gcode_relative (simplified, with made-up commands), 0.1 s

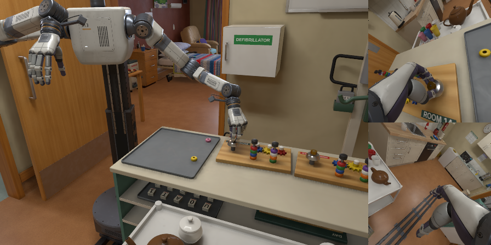R 624 21 448, 0 0 -100, 100 0 0, 96, tips 15 -12 123, 21 106 124, 4 106 125, -13 107 122, -28 104 102. L 343 659 87, 0 0 -100, -98 -20 0, 18, tips 15 -30 124, 24 -63 125, 6 -63 125, -10 -43 56, -22 -42 51. Base. Camera 1474 485 640, -92 -5 -39, -4 100 -2

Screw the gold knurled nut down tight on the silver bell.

T2 G91 G1 X0.5 Y0.6 Z-0.2 A-0.3 B0.3 C-10.1 S3.4
